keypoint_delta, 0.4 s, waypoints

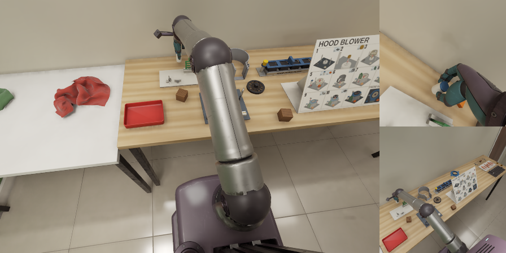R -57 582 794, 1 100 0, -13 0 99, 21, tips 15 28 124, 24 64 125, 6 64 125, -10 41 57, -21 40 52. Base. Camera 646, 0 86 52, 100 0 0

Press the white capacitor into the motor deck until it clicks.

R500495500498500515502500486t501513497i499494498m500495498r500502498l500501499 B500500500
